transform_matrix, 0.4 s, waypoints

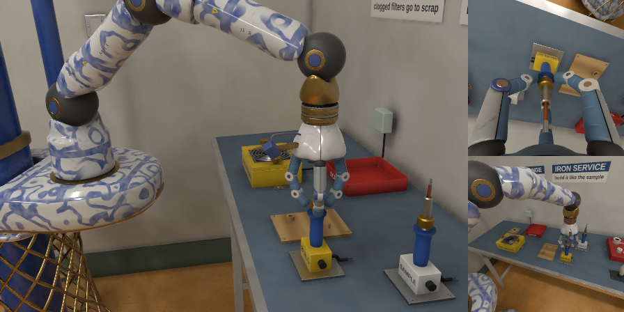R 599 -194 131, 0 0 -100, -3 100 0, 31, tips 0 -23 147, 21 12 147, -20 12 147. Base. Camera 567 -866 474, -15 92 -35, 99 15 -5
matrix: -1.000 -0.027 -0.004 0.599 -0.027 1.000 0.001 -0.194 0.004 0.001 -1.000 0.131; gripper: 0.031; thumb: 0.000 -0.023 0.147; index: 0.021 0.012 0.147; middle: -0.020 0.012 0.147
base: 0.000 0.000 0.000

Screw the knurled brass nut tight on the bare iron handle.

matrix: -0.697 -0.717 -0.003 0.600 -0.717 0.697 -0.004 -0.194 0.005 -0.001 -1.000 0.130; gripper: 0.007; thumb: 0.000 -0.016 0.147; index: 0.014 0.008 0.147; middle: -0.013 0.008 0.147
